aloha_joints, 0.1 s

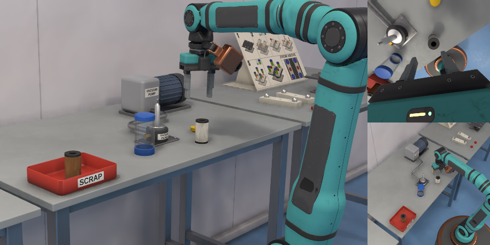R joints 3 -15 110 1 85 -167, 505 -23 154, 0 1 -100, -28 -96 -1, 60. Camera -866 1120 530, 76 -60 -25, -62 -79 2
[0.058, -0.254, 1.923, 0.012, 1.476, -2.916, 0.54]

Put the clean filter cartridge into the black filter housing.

[0.094, -0.244, 1.991, 0.001, 1.396, -2.913, 0.54]
